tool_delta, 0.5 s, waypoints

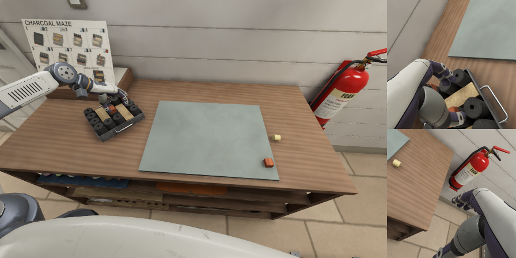R 569 338 122, 0 100 0, 21 0 98, 96, tips 15 -12 123, 21 106 124, 4 106 125, -13 107 122, -28 104 102. L -344 479 504, 0 100 0, -75 0 -66, 58, tips 15 -10 125, 24 -83 126, 7 -83 125, -10 -41 61, -22 -40 56. Base. Head 12 52. Camera 600, 0 79 61, 100 0 0

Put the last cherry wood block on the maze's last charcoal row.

R500500500 L677401518500500524499t500500500i500499500m499500500r500501506l501501503 B500500500
